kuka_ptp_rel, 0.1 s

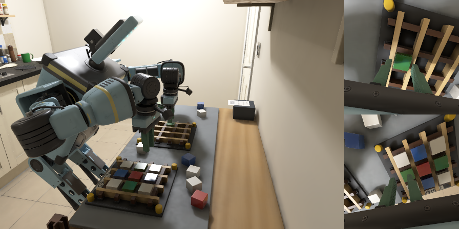R joints 139 60 -89 112 -76 101 -117, 460 -299 991, 1 0 -100, -16 -99 0, 24. L joints 126 23 -83 106 96 -98 -96, 458 56 936, 1 1 -100, 2 -100 -1, 43. Torso joints 342. Base. Camera 691 -970 1406, -20 90 -39, 98 22 0

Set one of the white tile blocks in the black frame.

L: PTP_REL {A1 -0.16, A2 1.81, A3 0.15, A4 -0.59, A5 -0.11, A6 -0.34, A7 0.71}
L: GRIP(46.6)
